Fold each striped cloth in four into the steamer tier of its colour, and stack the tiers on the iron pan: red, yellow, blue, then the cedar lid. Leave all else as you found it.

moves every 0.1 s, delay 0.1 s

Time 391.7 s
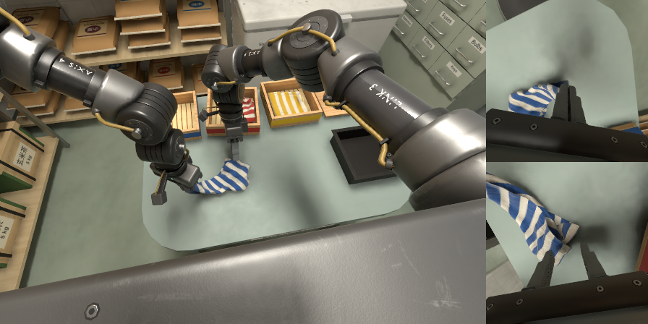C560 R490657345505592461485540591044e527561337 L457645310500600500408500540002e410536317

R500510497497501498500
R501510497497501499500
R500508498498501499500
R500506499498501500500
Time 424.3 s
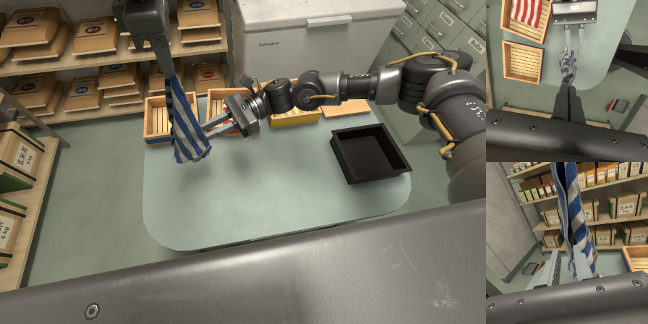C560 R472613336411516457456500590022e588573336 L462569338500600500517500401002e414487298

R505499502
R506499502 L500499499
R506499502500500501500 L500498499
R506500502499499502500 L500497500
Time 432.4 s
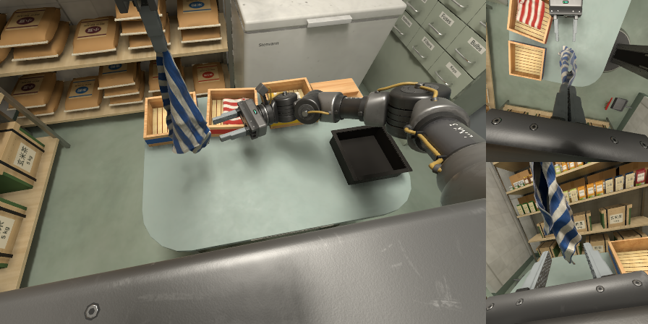C560 R477624347407502464464500593055e587587331 L462557338500600500517500401002e418479291

R499500502500501499500
R500500500
hold
hold
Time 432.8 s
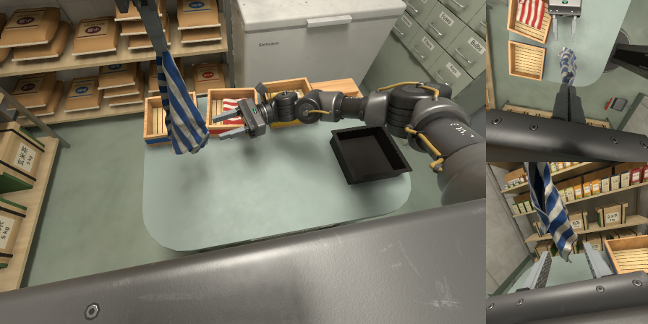C560 R477625348406503465465500594055e587587331 L462557338500600500517500401002e418479291

hold
hold
hold
hold
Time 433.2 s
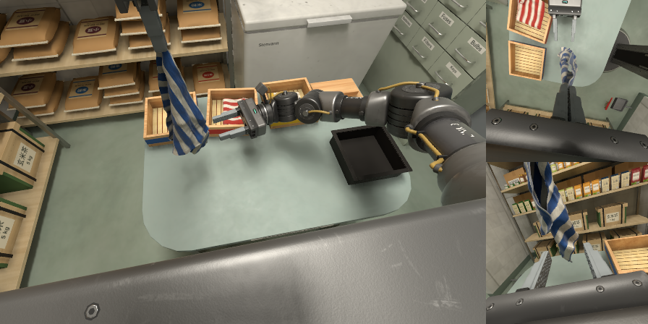C560 R477625348406503465465500594055e587587331 L462557338500600500517500401002e418479291

hold
hold
R496500499
R493500498500500500497e494498503
R489500497
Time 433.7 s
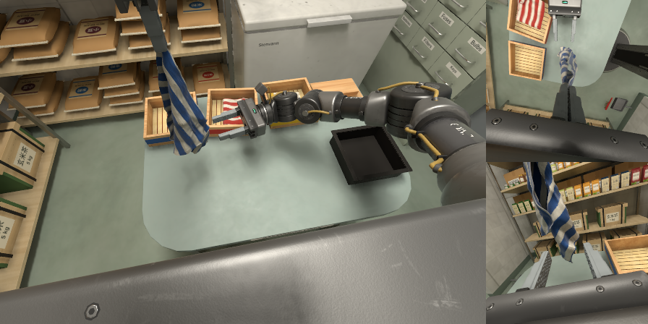C560 R476625348406503465465500594055e586587331 L462557338500600500517500401002e418479291

R487500496
R486501496
R486502496
R487501496
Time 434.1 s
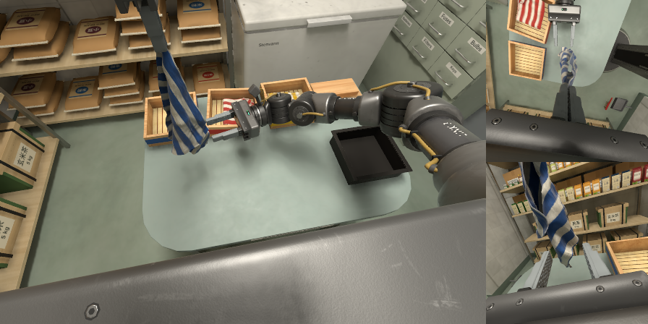C560 R471625346406503465465500594052e583587332 L462557338500600500517500401002e418479291

R487501496
R490500497500500500497
R492501498
R495500499
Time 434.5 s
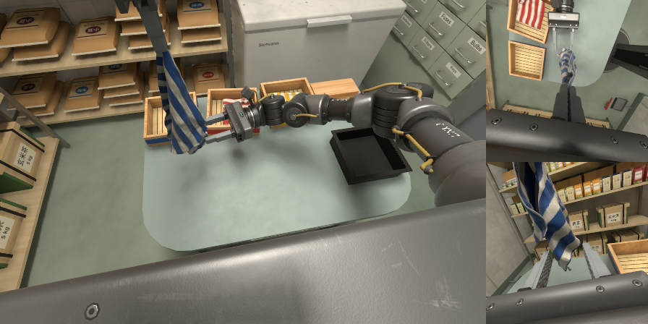C560 R467625345406503465465500594049e580588332 L462557338500600500517500401002e418479291

hold
hold
R500500500500500500487
hold
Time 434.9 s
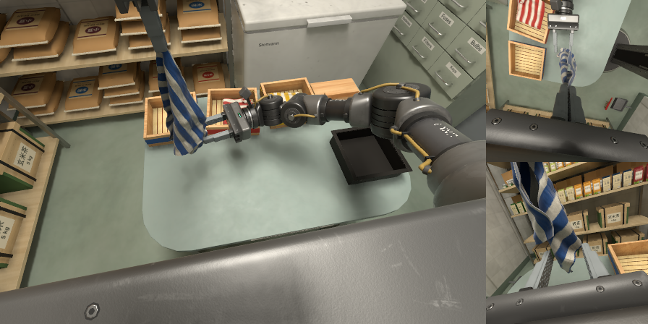C560 R466625345406503465465500594036e580589332 L462557338500600500517500401002e418479291

R500500500500500500497
hold
R501500500500500500490
hold
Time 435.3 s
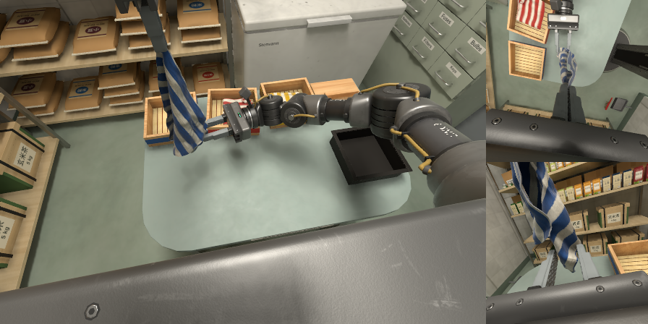C560 R467625345406503465465500594023e580589332 L462557338500600500517500401002e418479291

R500500499500500500497
hold
R500500499500500500490
R500499500
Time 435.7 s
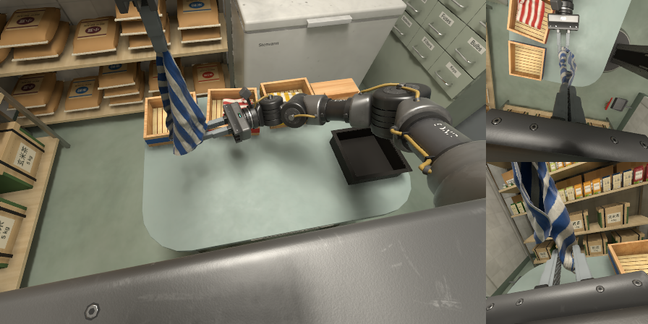C560 R467626345406503465465500594012e580589332 L462557338500600500517500401002e418479291

R500500500500500500497
hold
R500500500500500500494
R500499500500500500494
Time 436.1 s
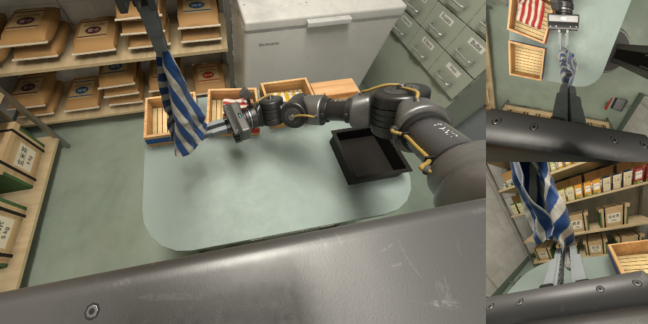C560 R467626345406503465465500594010e580589332 L462557338500600500517500401002e418479291

R500499500500500500495
R500500500500500500495
R500500500500500500495
hold
hold
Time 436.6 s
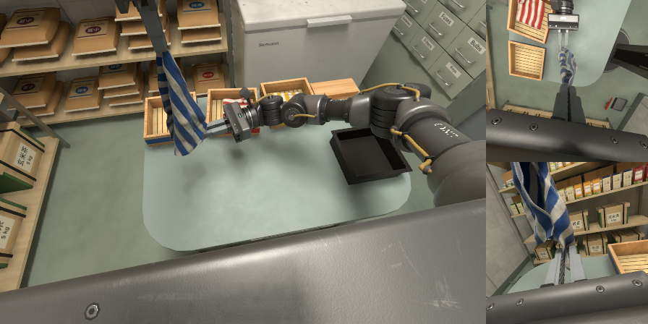C560 R467625345406503465465500594010e580589332 L462557338500600500517500401002e418479291

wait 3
R505502500502500497500 L499502499
R511504501503500495500 L498505499
R517505501504501492500 L497508499499499500500
R518505501503501491500 L497509499
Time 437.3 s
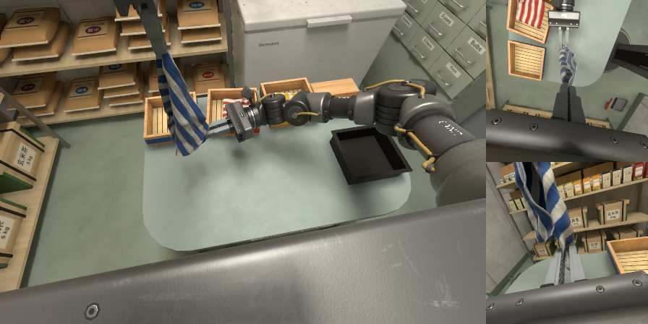C560 R470627345407509466466500594010e583585333 L461559338500600500517500401002e417480292

R521504502504501489500 L496511499500498500500
R523504502504501488500 L495512498
R524503502505501487500 L495513498500498500500
R525503501505501486500 L494514497500498500500
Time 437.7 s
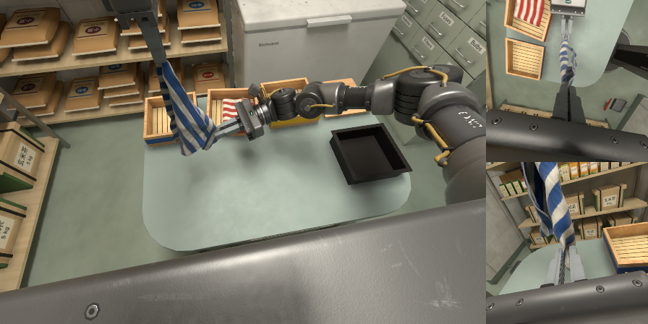C560 R478628346408525469467500595010e590577334 L460563337500600500519500402002e414482294

R526501501505501486500e517467504 L495515498500498500500
R527500502505502485500 L494516498500498500500
R528497502505502484500 L494516498500498500500
R527495502505502483500 L493517497500498500500
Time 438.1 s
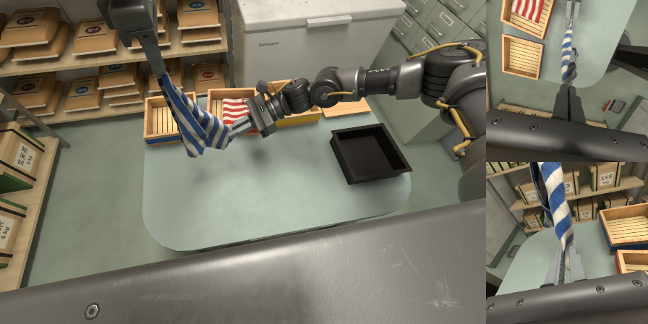C560 R488628347414544473470499595010e597565335 L457569337500600500522500402002e411485296

R526494501505501482500 L494517497500498500500
R525492501505502482500 L493517497500498500500
R524490500505502482500 L493518498500497500500
R523489500505502482500 L493519498
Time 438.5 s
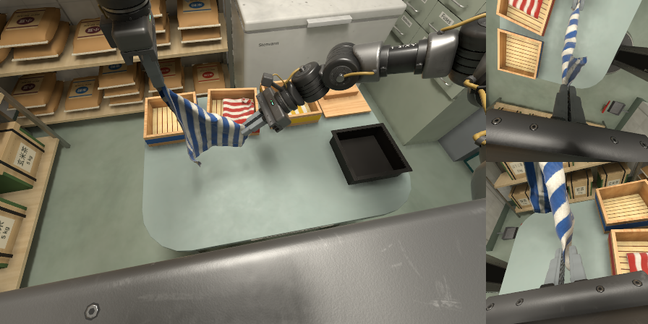C560 R498625347426564479472500596010e601552335 L455576336500600500524500403002e407489298

R521487500505501481500 L494519497500497500500
R520486500505502481500 L493518497e493508503
R518485500505502481500 L493518497500497500500
R516484499505502482500e484461503 L493518498
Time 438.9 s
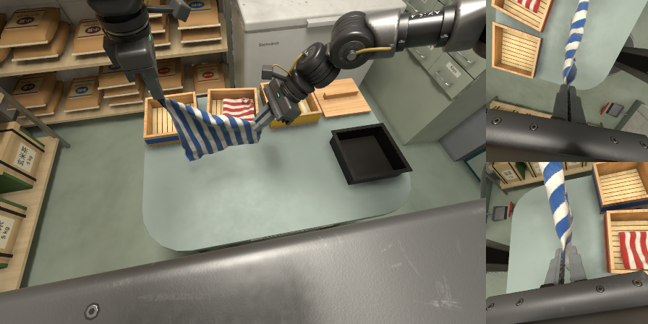C560 R506620347443581486475500597010e599539335 L452582335500600500527500404002e405493299

R514482499504501482500 L494518498500498500500
R511482499504502482500 L493517498500498500500
R509482498504502483500 L493517497500497500500
R507482498504502483500 L494516497
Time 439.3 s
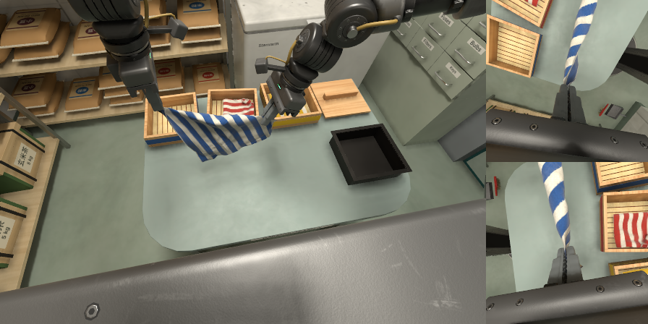C560 R510614347463592492477499597003e592525336 L450590334500600499530499405002e402497301

R506482498503502484500 L494515498500498500500
R504482497503501485500 L495515498500498500500
R502483497503501486500 L495514498
R500484497503501487500 L496513498501498500500
